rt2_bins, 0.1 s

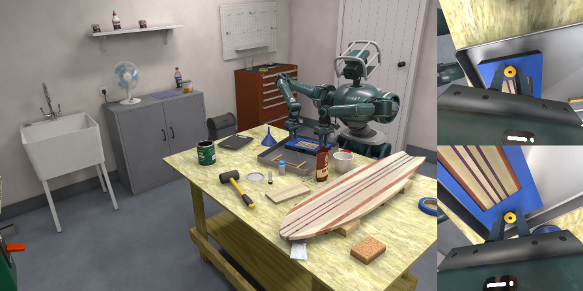R 422 -153 56, 0 -1 -100, 100 -10 0, 24. L 378 41 56, 0 0 -100, 98 -20 0, 24. Base. Camera 1762 1051 794, -49 -77 -39, -82 57 -8

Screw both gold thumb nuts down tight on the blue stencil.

0 128 128 128 127 128 90 208 128 128 128 128 128 125 206 128 128 128
